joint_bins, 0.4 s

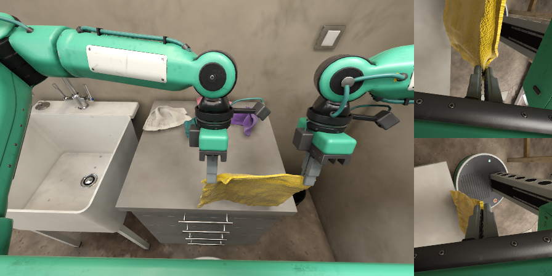R joints 134 50 -125 134 -48 81 -22, 324 -215 1111, -38 0 -93, -93 1 38, 3. L joints 104 19 -90 119 126 -85 7, 325 -6 1117, -38 1 -93, -93 1 38, 6. Torso joints 668. Base. Camera 133 0 1456, 66 1 -75, 2 -100 0

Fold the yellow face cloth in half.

100 133 128 135 105 120 135 0 115 124 113 132 114 142 128 10 128 128 128 128
